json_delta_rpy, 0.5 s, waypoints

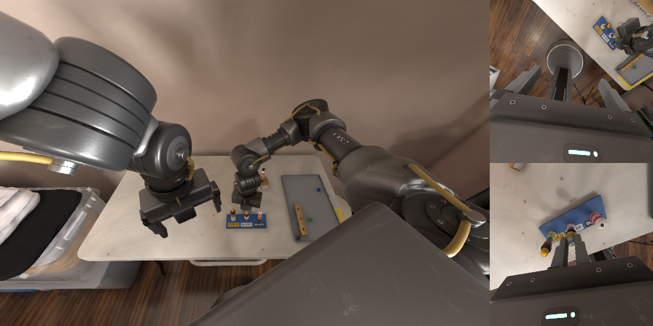R 414 -203 129, 0 0 -100, -66 -75 0, 14. L 317 -10 430, 0 0 -100, 0 -100 0, 110. Base. Camera 121 -38 781, 60 -32 -73, -47 -88 0

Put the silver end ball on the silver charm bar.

{"right": {"position": {"x": -0.2, "y": 0.1, "z": -1.0}, "rotation": {"roll": 0.0, "pitch": 0.0, "yaw": -62.7}, "grip": 0.00}, "left": {"position": {"x": -0.4, "y": -0.3, "z": 0.7}}}
